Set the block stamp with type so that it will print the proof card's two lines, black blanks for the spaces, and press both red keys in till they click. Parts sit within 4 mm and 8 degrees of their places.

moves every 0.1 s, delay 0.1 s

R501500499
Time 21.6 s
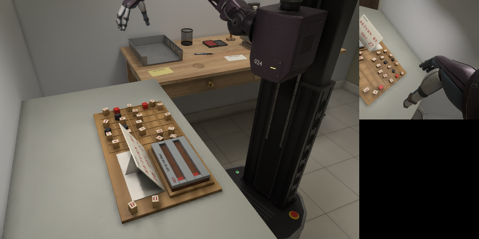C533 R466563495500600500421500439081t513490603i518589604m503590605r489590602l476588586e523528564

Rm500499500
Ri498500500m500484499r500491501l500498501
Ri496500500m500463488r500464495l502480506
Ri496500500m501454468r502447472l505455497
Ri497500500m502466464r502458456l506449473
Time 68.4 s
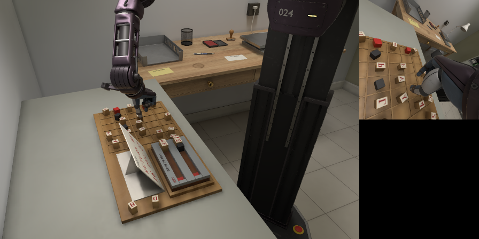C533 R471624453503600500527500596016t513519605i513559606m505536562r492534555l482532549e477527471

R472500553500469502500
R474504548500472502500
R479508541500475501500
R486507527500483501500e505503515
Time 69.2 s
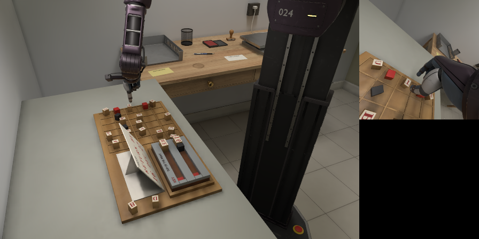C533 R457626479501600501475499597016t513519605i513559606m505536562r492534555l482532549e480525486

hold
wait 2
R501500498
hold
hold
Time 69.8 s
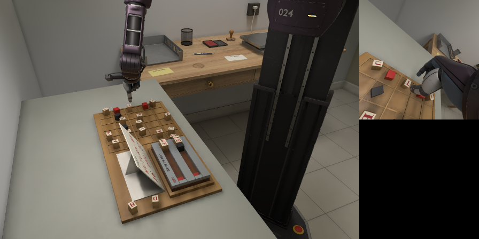C533 R457627479500600500475500597016t513519605i513559606m505536562r492534555l482532549e480525485

hold
R500506499
R498514498
R498519498
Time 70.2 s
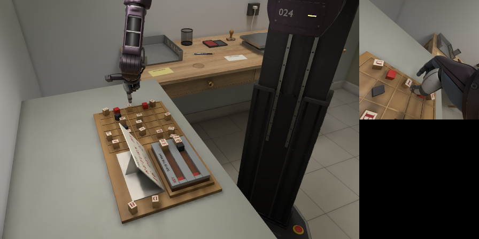C533 R457629479500600500475500597016t513519605i513559606m505536562r492534555l482532549e480527483

R499518499
R500514500
R500510500t500505500i500493500
R501505499
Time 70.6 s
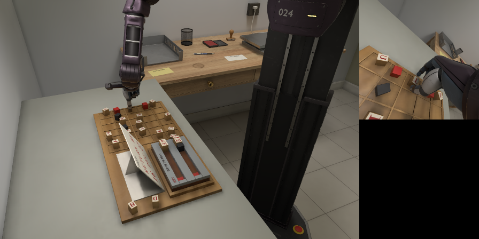C533 R456635479500600500475500597014t513520605i513558606m505536562r492534555l482532549e479531479

R501502499t500505500i500493499
Rt500504500
R501500500t500503499i501494498
Rt501510497i502488497m500500498r500500498l500501499
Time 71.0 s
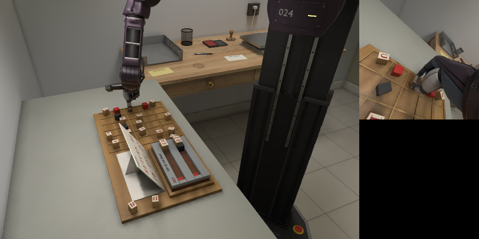C533 R456636479500600500475500597009t513523605i513553605m505536562r492534555l482532549e479532479

Rt501516494i503482494m500500497l500500498
Rt501518494i503482493r500500497
R501497499i503482493m500500497l501500498
R501492499t502518494r500500498l501501498
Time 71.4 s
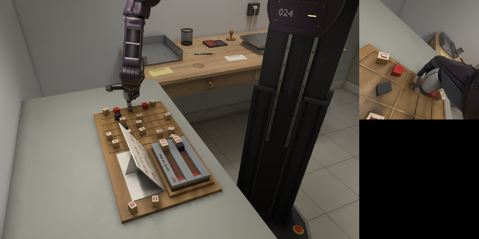C533 R456636479500600500475500597007t513524604i513551605m506537559r492533552l482533547e479532479

R501484500m500500497r500500498
R501476500r500500498l500500498
R504472494500503500500
R510472483499509500500m500500498r500500498l500500498
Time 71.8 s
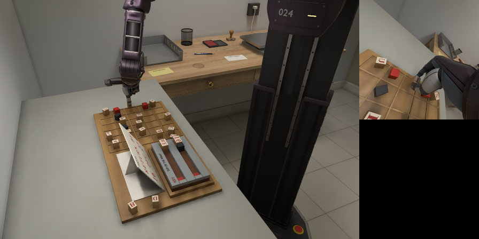C533 R456628478500600500476500597007t513524604i513551605m506537556r492533550l482533545e480526484

R518478468499518500500
R526486454500526500500
R531493444501532499500m500501498r500501499l500501499
R533498440500534499500e491509456
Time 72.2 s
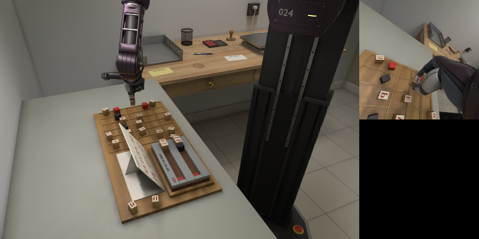C533 R465621463500600500507500600007t513524604i513551605m506537554r492534549l482534544e478527479

R534500440500534500500e492504451
R533500441500533500500e495504453
R534499442500534500500r499501499l500501500e499507460
R534500441500534500500e501506460
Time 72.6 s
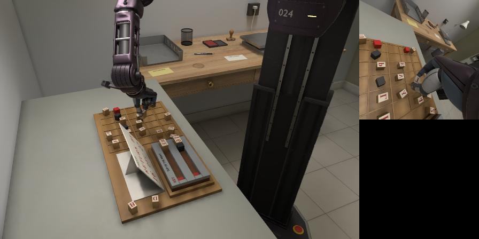C533 R477621440500600500550500587008t513524604i513551605m506538553r492535548l482534543e476529461

R534500442500534500500e503507464
R533500441499534500500e504508468
R532500445499532500500
R528502451499529500500
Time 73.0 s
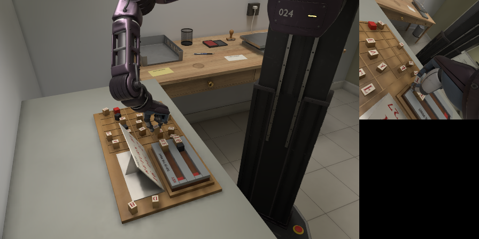C533 R490621417500600500583500556008t513524604i513551605m506538553r491535547l482535543e477532448

R521503464500521500500
R513503479499513500500
R507502490499506500500
hold
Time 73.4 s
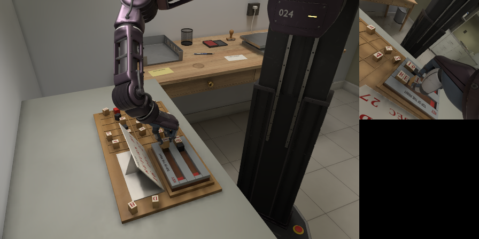C533 R496622407500600500593500538008t513524604i513551605m506538553r491535547l482535543e479534443

hold
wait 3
R501500502
hold
hold
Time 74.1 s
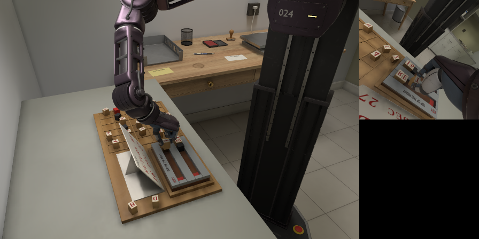C533 R496623407500600500593500537008t513524604i513551605m506538553r491535547l482535543e479534443

R501499500
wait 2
R502506500500501500500
R502513501500502500500
R502517501
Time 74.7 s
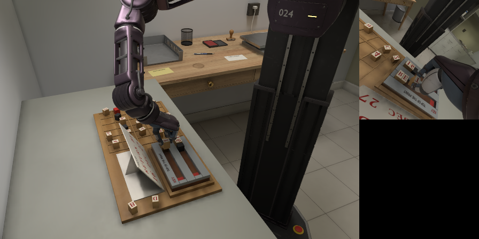C533 R496624407500600500593500537008t513524604i513551605m506538553r491535547l482535543e479536443

R501515502
R500511502
R500506503
R500502502
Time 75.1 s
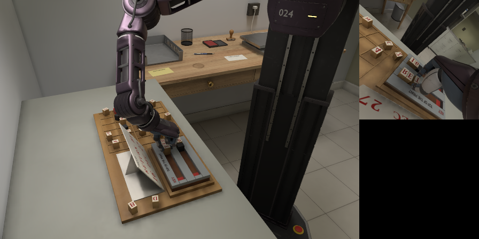C533 R496630408500600500593500536008t513524604i513551605m506538553r491535547l482535543e480539442

hold
hold
hold
R501500500t501509497i501491497
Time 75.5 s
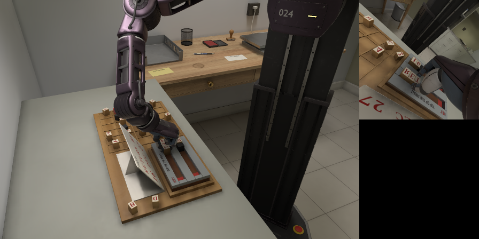C533 R495630408500600500593500536008t513524604i513551605m506538553r491535547l482535543e480539442

Rt499500500i500499500
Rt500498500i500502500
Rt500496500i500504500
R501498500t500495500i500507500m500500502r500500501l500500501
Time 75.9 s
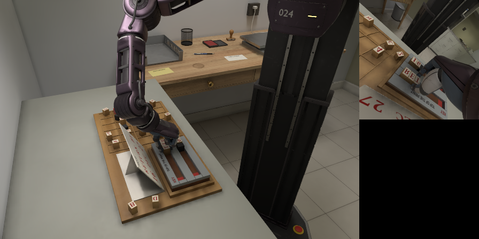C533 R495630408500600500593500536011t512522604i513553606m506538553r491535547l482535543e480539442

R501495500i500506500m500500503l500500503
R501488500t500499500i500503500m500500505r500499505l500498504
R500482502500501500500t500501500m500500505r500499503l500499502
R494484508500509500500m499500505l501498503
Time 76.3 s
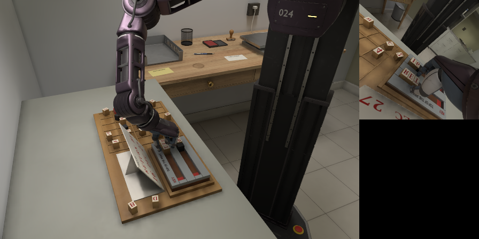C533 R495627408500600500593500536018t512518604i513559606m506537557r491534551l481534546e479537444

R486490516500519500500m499499504r500500502
R475496527500532500500m500500502l501499502
R467498535500541500500m500500501
R463499540500546500500m500500501r500500502l500500501
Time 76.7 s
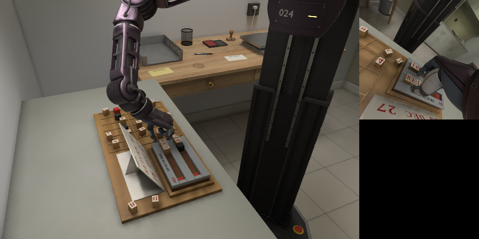C533 R488624415500600500600500506016t512519604i513559606m505537561r491534553l482532549e477533459

R463499540500547500500
R463500540500547500500r500500502l500500501
R462500539500547500500
R462499539500547500500
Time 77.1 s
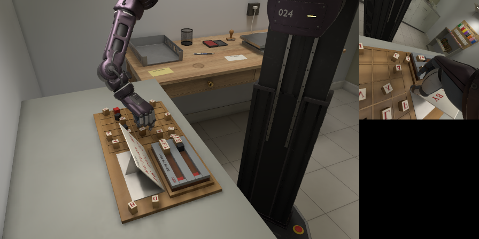C533 R474624431500600500584499445016t512519604i513559606m505537562r492534555l482532550e479530478

R463499538500547501500
R462499539500547501500
R463500539500547501500
R462499539500547500500
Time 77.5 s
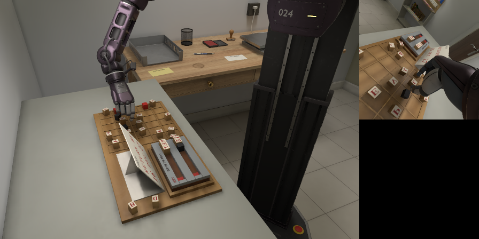C533 R458624447500600500535500406016t512519604i513559606m505537562r492534555l482532550e482527489

R463499538500547500500
R463499538500547500500
R463500538500546501500
R467504533500542501500
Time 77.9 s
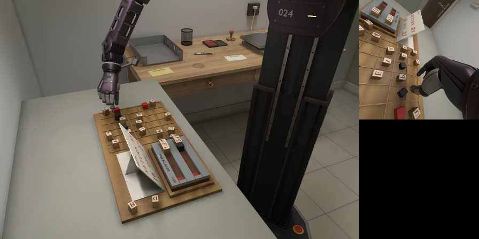C533 R444624462500600500472500404016t512519604i513559606m505537562r492534555l482532550e484525494

R472508527500535501500
R482508517500523500500
R491505508500513500500
R497502502
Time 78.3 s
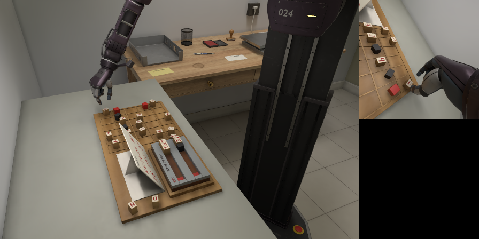C533 R434626473500600500435500424016t512519604i513559606m505537562r492534555l482532550e484527494

hold
hold
hold
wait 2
R502499497
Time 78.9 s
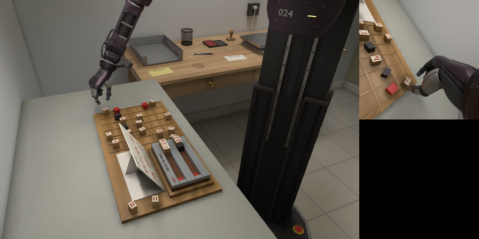C533 R433627473500600500433500426016t512519604i513559606m505537562r492534555l482532550e484528494

hold
hold
R501499499
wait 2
R502507498500501501500
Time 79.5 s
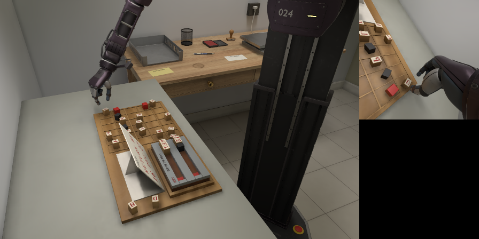C533 R433626473500600500433500425016t512519604i513559606m505537562r492534555l482532550e484528494

R503515497
R504520496e499520488
R503518497
R502514497500500500500
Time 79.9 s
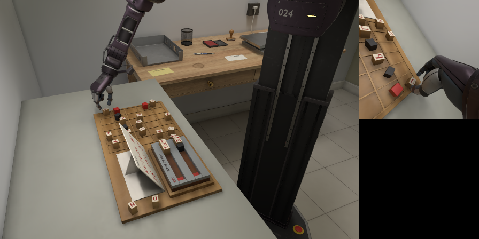C533 R434633471499600500433499426016t512519604i513559606m505537562r492534555l482532550e484533490

R502510499t500505500i500494500
R501506500
R501503500i500494500
Rt500504500i500496500
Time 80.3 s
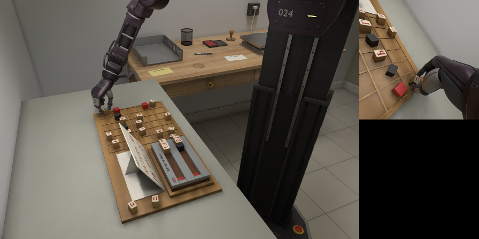C533 R434636472500600500433500426010t513523604i513554606m505537562r492534555l482532550e485537489

Rt500503500i500495499
Rt501509497i502489496m500500498r500500498l500501499
Rt502516495i503484494m500500497l501500498
Rt502518494i503484494r500500497l501500498
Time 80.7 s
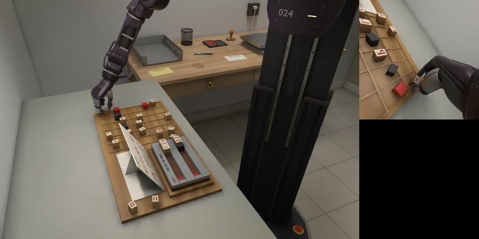C533 R434636471500600500433500426008t513524604i514551605m505537561r492534554l482533549e485537489

Rt502519494i502483494m500500497l501500498
Rt502518494r500500498l501500498
R501499500m500500497r500500498l501500498
Rr500500498l500500498
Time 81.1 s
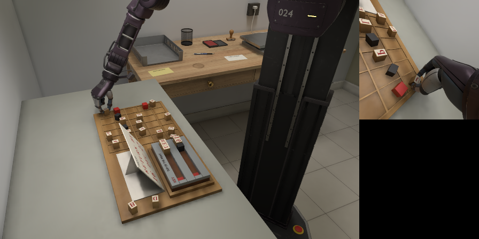C533 R434636471500600500433500426007t513525604i513552605m505537557r492534551l483533547e485537489

hold
Rm500500498r500500498l500500498
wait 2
R502494499m500500498r500501499l500501499
R502488499
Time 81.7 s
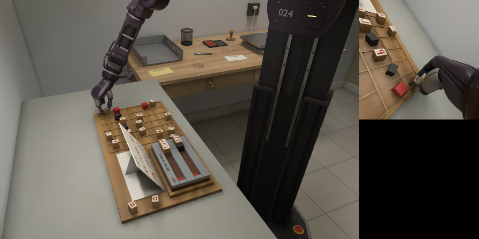C533 R434636472500600500433500426007t513525604i513552606m505537554r492534549l482533544e484537489

R501479500
R502473499500499500500
R509471492500491500500m500501499r500501499l500501499
R517473483500481500500
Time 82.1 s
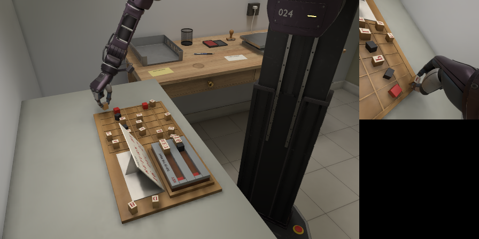C533 R435627471500600500436500424007t513525604i513552606m505537553r492535548l482534543e484527493

R528482471500468500500
R536490462500459499500
R540497458500453499500
R540499458500452499500
